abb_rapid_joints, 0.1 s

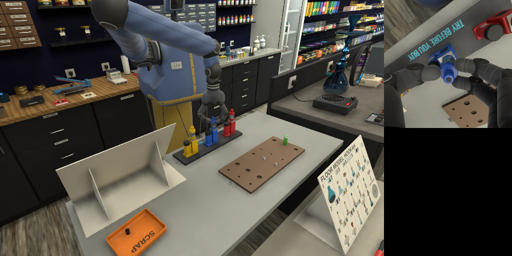R joints 117 23 -114 130 -65 11 128, 542 -30 138, 0 0 -100, 40 92 0, 17, tips 0 -22 159, 15 18 160, -15 17 160. Torso joints 687. Base. Camera 1379 -538 640, -80 37 -48, 44 89 -5
MoveAbsJ [116.8,22.8,-113.7,130.5,-64.8,10.8,128.5], vmax, fine, tool0;
g_MoveTo 17.0;
Set_thumb [0.0,-22.0,158.6];
Set_index [15.2,18.2,159.9];
Set_middle [-15.2,16.8,160.2];
Set_torso [686.9];
Set_base [0.0,0.0,0.0];

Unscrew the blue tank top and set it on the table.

MoveAbsJ [117.5,22.4,-114.7,130.6,-63.7,10.9,104.5], vmax, fine, tool0;
g_MoveTo 2.1;
Set_thumb [0.0,-16.5,156.0];
Set_index [15.2,13.0,157.5];
Set_middle [-15.2,12.0,157.3];
Set_torso [688.4];
Set_base [0.1,0.0,0.0];
